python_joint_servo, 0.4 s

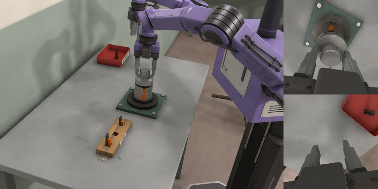R joints 140 94 59 111 -33 -139 51, 395 -463 186, 0 1 -100, 35 -94 -1, 50. L joints 129 -18 61 72 -14 -84 167, 414 -164 155, 0 0 -100, 96 -29 0, 53. Torso joints 728. Base. Camera 674 861 722, -20 -82 -54, -98 19 7
right.servo_j([2.438, 1.637, 1.028, 1.934, -0.570, -2.421, 0.897])
right.gripper.move(0.050)
left.servo_j([2.258, -0.308, 1.065, 1.258, -0.241, -1.464, 2.921])
left.gripper.move(0.053)
torso.move(0.728)
base.move(0.000, 0.000, 0.000)

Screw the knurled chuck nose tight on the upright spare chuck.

right.servo_j([2.438, 1.639, 1.029, 1.936, -0.568, -2.423, 0.899])
left.servo_j([2.260, -0.307, 1.065, 1.263, -0.243, -1.460, 2.919])
left.gripper.move(0.030)
